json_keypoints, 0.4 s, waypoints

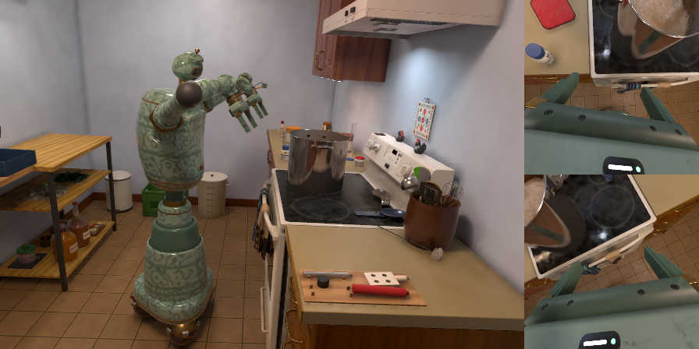R 428 -187 326, 58 -5 -82, -9 -100 0, 110. L 428 236 324, 56 -5 -82, -8 -100 1, 110. Base. Camera 664 -1699 597, -11 95 -30, 99 13 6
{"right": {"points": [358.5, -180.5, 423.5, 433.8, -121.9, 326.0, 421.5, -251.3, 325.3]}, "left": {"points": [359.9, 242.1, 422.5, 422.1, 170.9, 324.1, 433.0, 300.4, 323.1]}, "base": [0.0, 0.0, 0.000]}

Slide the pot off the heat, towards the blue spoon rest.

{"right": {"points": [359.0, -180.2, 423.3, 434.3, -121.6, 325.7, 422.0, -251.1, 325.1]}, "left": {"points": [360.3, 242.4, 422.3, 422.5, 171.1, 323.9, 433.4, 300.6, 322.8]}, "base": [46.5, -52.9, 0.048]}
